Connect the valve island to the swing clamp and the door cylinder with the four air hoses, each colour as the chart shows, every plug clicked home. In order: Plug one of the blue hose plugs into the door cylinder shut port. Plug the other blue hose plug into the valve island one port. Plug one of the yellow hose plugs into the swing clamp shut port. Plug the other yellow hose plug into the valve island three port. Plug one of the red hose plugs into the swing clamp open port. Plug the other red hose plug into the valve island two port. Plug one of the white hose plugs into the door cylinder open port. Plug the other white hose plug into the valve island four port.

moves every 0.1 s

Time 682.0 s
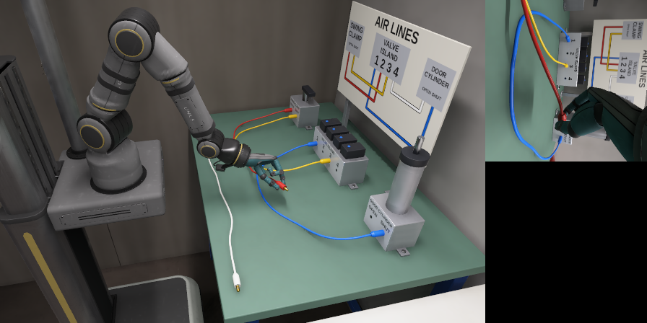C535 R527648433556567451577480560002t512531604i513552605m506538553e447549430

R511499536499478493500t503519492i503481492
R510500535498477494500
R510501533496477495500
R511502531495478496500
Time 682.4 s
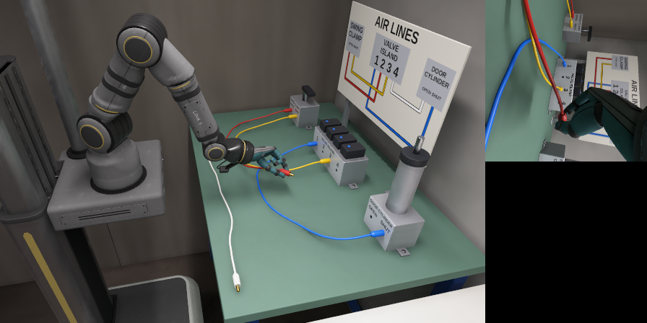C535 R531648446572561466556478580001t512531604i513552605m506538553e451552429

R512502530494478497500
R513502530492478498500t502516494i503484494
R514503529491478499500t502515495i502486495
R514503528490479501500t502516494i503484494
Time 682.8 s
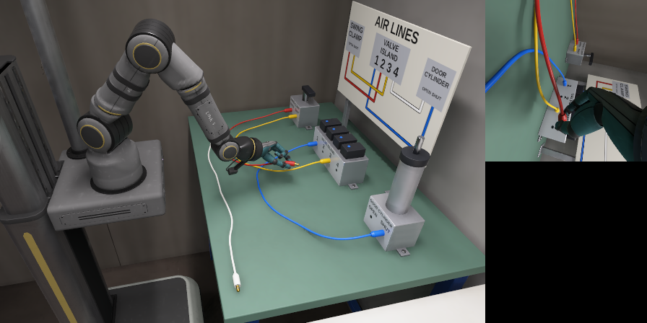C535 R536649457580557481532486594002t512530604i513552605m506538553e455555428

R515503527490480502500t503518493i503482493
R515503527490480503500t503520492
R516504526489480504500
R517504526489481505500t503518493i503483494
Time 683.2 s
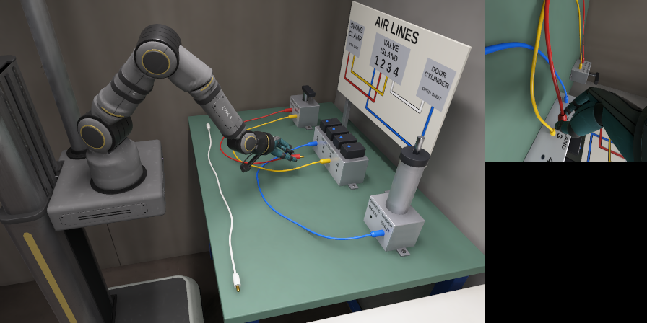C535 R541650467581558494508499600002t512531604i513552605m506538553e458557429

R518505525488481506500t503519492i504481493
R520506524488482507500
R521506520489484507500
R522506517490487506500t504518493i498481492
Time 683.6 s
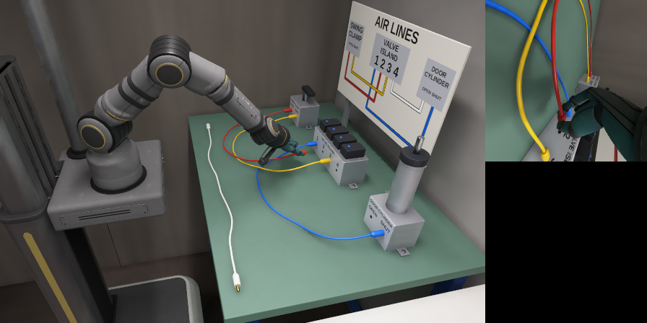C535 R548653476576564502487513598000t509533603i520551606m506538553e464563428

R519506514493491505500
R517507511496495503500t508514495i497484493
R513506507t509514496i501486495
R508503503t507509498i501492498
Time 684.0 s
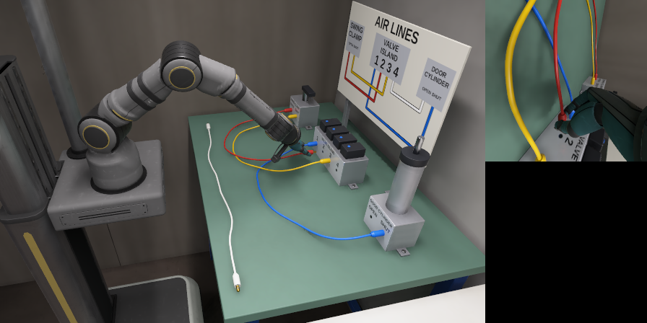C535 R554655480574567503480517596002t514530605i513552605m506538553e468567434

Rt503509497
Rt500509497
Rt499509497i501491497
hold
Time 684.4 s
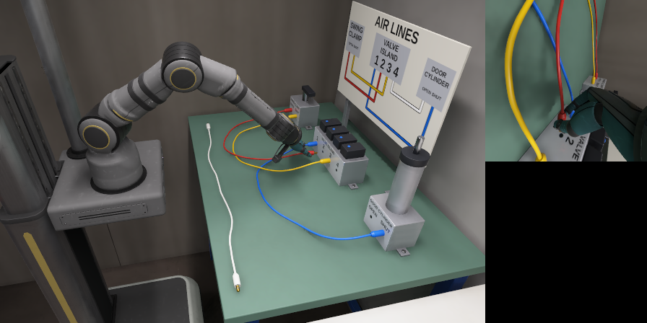C535 R554655480574567503480517596002t515530605i513553606m506538553e469568435

hold
hold
R499499500
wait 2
Rt499509497i502490497
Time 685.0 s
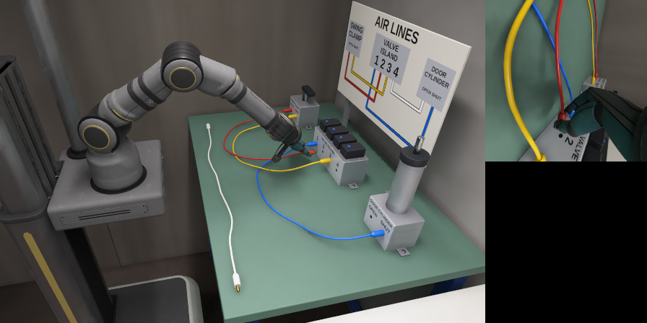C535 R554655480574567503480517596002t515530605i513553606m506538553e469568435

hold
hold
R502500500500498500500
R505501500500497499500
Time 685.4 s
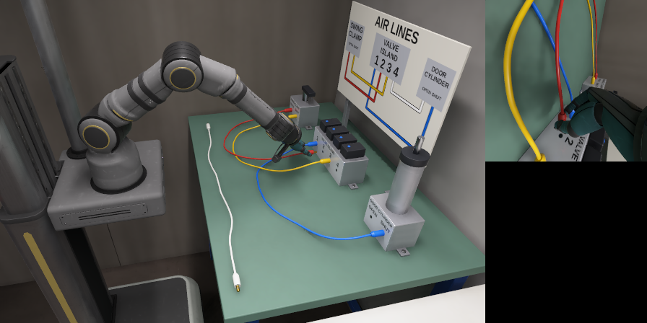C535 R554655480574567504479517596002t513530605i513553606m506538553e469568435

R507501500500496499500
R508501500500496499500
R508500500
R508500501
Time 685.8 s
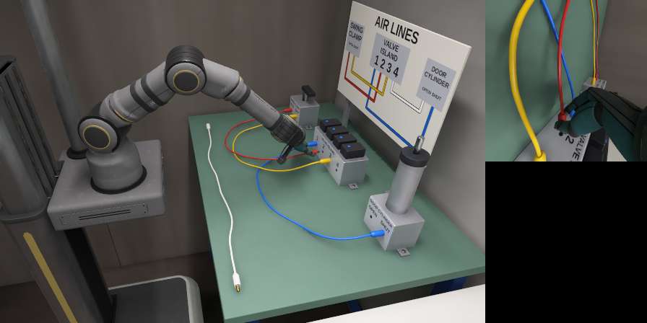C535 R557655480575566507475517595002t513530605i513553606m506538553e470570435

R507499501
R506499501
R506500500
R507500500
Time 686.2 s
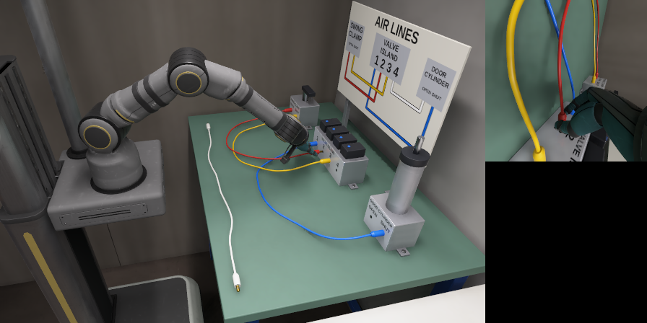C535 R559655481574566507475517595002t513530605i513553606m506538553e471572437

R507500500
R506499500
R507499499t499510497i501489497
R507500499t499511496i501487496
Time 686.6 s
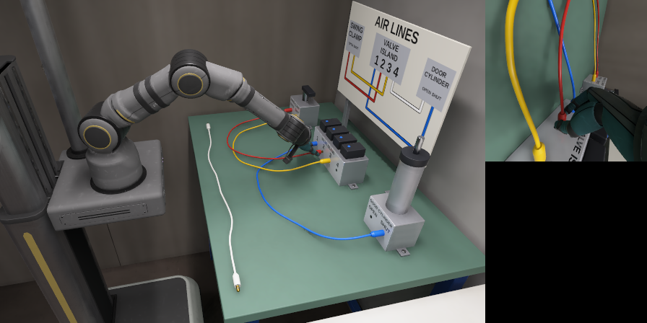C535 R561655481574566507475517595002t514531605i514553605m506538553e472573437

Rt499513495i502485495
Rt499515494i502484494
Rt500517494i503482493
Rt500518493i503480492
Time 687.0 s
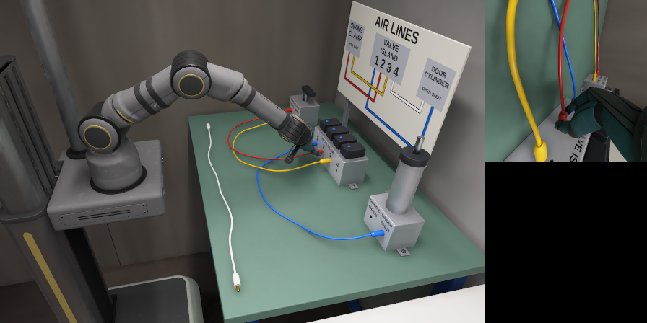C535 R561656481574566507475517595001t513531604i513552605m506538553e473574438

hold
R501500500500500500500
hold
hold
hold
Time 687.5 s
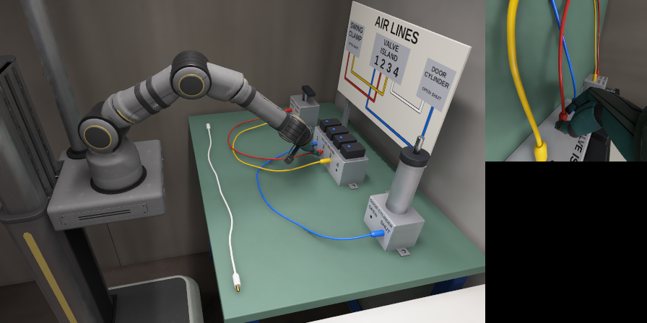C535 R561656481574567507475518595001t512531604i513552605m506538553e473574438

R500500500
hold
hold
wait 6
Rt501510497i502489497
